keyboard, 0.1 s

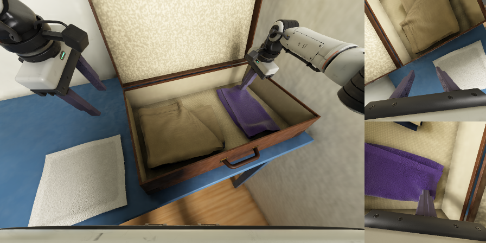R 290 420 543, -11 98 19, -35 -21 91, 0. L -238 268 293, 0 96 29, 0 29 -96, 71. Base. Head 0 52. Camera 478, 0 78 62, 100 0 0

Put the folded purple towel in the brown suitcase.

R> f5 w1
